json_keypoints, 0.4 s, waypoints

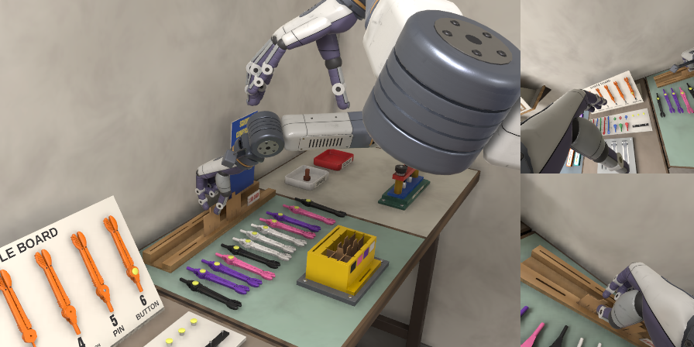R 735 -325 76, 7 -2 -100, 94 -33 7, 5, tips 15 33 124, 16 61 125, 6 44 74, -10 40 66, -21 39 60. L 523 20 432, 0 0 -100, -100 0 0, 96, tips 15 12 123, 21 -106 124, 4 -106 125, -13 -107 122, -28 -104 102. Base. Camera 444 787 643, 15 -91 -39, -98 -18 4
{"right": {"points": [726.9, -322.3, 196.0, 723.5, -321.0, 75.4, 746.9, -329.3, 77.2], "thumb": [15.2, 32.6, 124.1], "index": [15.6, 61.1, 125.4], "middle": [6.1, 43.9, 74.4], "ring": [-10.1, 40.1, 66.2], "little": [-21.0, 39.2, 59.8]}, "left": {"points": [523.1, 19.9, 552.3, 464.9, 19.7, 432.4, 580.9, 19.9, 432.2], "thumb": [15.0, 12.0, 123.1], "index": [21.1, -105.6, 124.2], "middle": [4.0, -106.2, 125.3], "ring": [-12.6, -106.9, 121.5], "little": [-28.2, -104.3, 102.2]}, "base": [0.0, 0.0, 0.000]}

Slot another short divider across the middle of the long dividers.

{"right": {"points": [726.8, -322.4, 195.8, 725.8, -321.9, 75.4, 744.6, -328.6, 76.9], "thumb": [15.2, 36.6, 124.1], "index": [16.6, 56.1, 125.4], "middle": [6.0, 43.9, 74.5], "ring": [-10.1, 40.0, 65.8], "little": [-20.7, 39.2, 60.0]}, "left": {"points": [522.7, 20.0, 552.4, 464.5, 19.8, 432.5, 580.5, 19.9, 432.4]}, "base": [0.1, 0.2, 0.000]}
